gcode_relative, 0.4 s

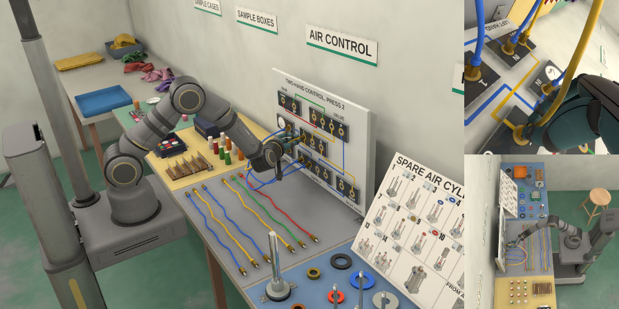R 630 24 181, 99 0 -10, 0 100 0, 1, tips 16 30 105, 18 47 105, 4 42 102. Base. Camera -78 -1133 881, 33 82 -48, 89 -43 -12

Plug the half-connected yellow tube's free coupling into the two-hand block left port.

G91 G1 X-8.3 Y0.4 Z-0.3 A0.0 B0.0 C0.0 S4.2
M100 (thumb) -0.6 -14.3 3.7
M100 (index) 1.0 11.0 2.8
M100 (middle) -0.1 9.2 1.8
